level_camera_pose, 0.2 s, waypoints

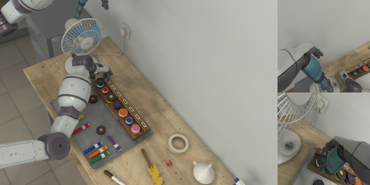R -76 1275 1046, 0 100 -1, 81 1 58, 42, tips 21 26 153, 33 89 155, 9 89 154. L -116 790 1046, 0 100 0, -80 0 -60, 119, tips 21 14 152, 30 -130 154, 6 -130 154. Base. Camera 1371, 9 79 60, 99 -12 0
R481819511500600499581501558042t500500500i500500500m500500500 L471697511500600500420500440119t500500500i500500500m500500500 B500500500

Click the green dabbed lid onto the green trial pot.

R481819511500600499581500559027t500506499i500497500m500497499
